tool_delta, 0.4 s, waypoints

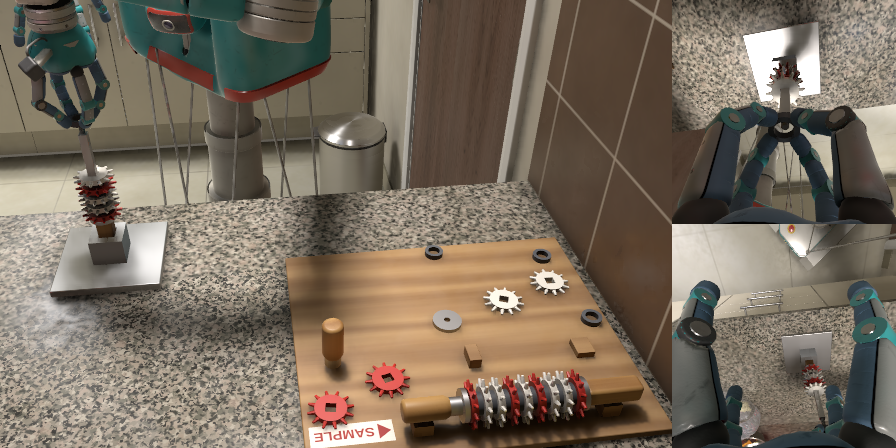R -431 390 1063, 0 100 0, 71 0 -70, 126, tips 0 -73 123, 72 0 123, 0 72 123, -72 0 123. L -350 432 841, 1 100 1, -73 1 -68, 21, tips 0 17 122, 17 0 122, 0 -17 122, -17 0 122. Base. Camera 1568, 0 59 81, 100 0 0

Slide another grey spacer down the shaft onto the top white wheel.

R500500500 L498498520501499500485t500488494i484503492m499516492r518503490 B500500500
